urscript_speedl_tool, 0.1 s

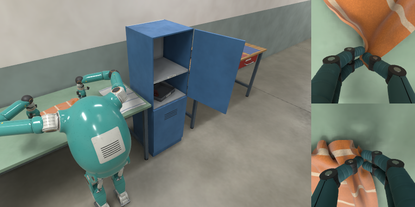R -670 1064 1521, -11 99 9, 80 14 -58, 0, tips 0 -8 146, 12 5 147, -12 5 147. L -916 1037 1182, -6 100 8, 99 4 13, 0, tips 0 7 145, 12 -5 148, -12 -4 146. Base. Camera 1908, 0 58 81, 100 0 0

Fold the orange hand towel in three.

speedl(in_tool([0.020, -0.015, -0.103, 0.06, 0.03, 0.11]), a=5) # right
rq_move(255) # right
set_thumb([0.000, 0.000, 0.000]) # right
set_index([0.000, 0.000, 0.000]) # right
set_middle([0.000, 0.000, 0.000]) # right
speedl(in_tool([0.059, -0.012, -0.086, 0.04, 0.08, -0.19]), a=5) # left
rq_move(255) # left
set_thumb([0.000, 0.000, 0.000]) # left
set_index([0.000, 0.000, 0.000]) # left
set_middle([0.000, 0.000, 0.000]) # left
set_base([0.000, 0.000, 0.00])
